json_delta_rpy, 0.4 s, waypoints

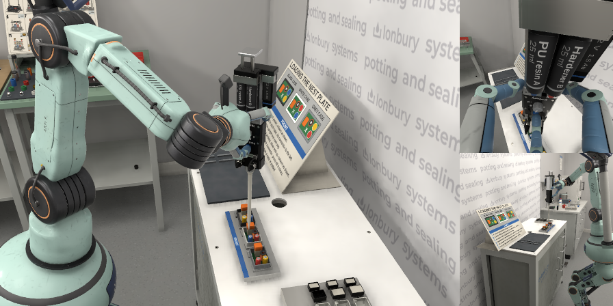R 391 -68 377, 54 78 -31, 69 -62 -36, 75, tips 0 -29 146, 27 33 145, -56 33 146. Base. Camera 185 -920 845, 17 83 -53, 98 -20 0

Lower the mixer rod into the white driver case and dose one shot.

{"arm": {"position": {"x": 2.0, "y": 4.9, "z": -1.8}, "rotation": {"roll": 0.0, "pitch": -0.3, "yaw": 0.0}, "grip": 0.42, "thumb": {"thumb_x": 0.0, "thumb_y": 24.4, "thumb_z": -11.3}, "index": {"index_x": -15.1, "index_y": -33.2, "index_z": -9.8}, "middle": {"middle_x": -0.3, "middle_y": 0.0, "middle_z": 0.1}}, "base": {"forward": -0.1, "left": 0.2, "turn_left": 0.0}}
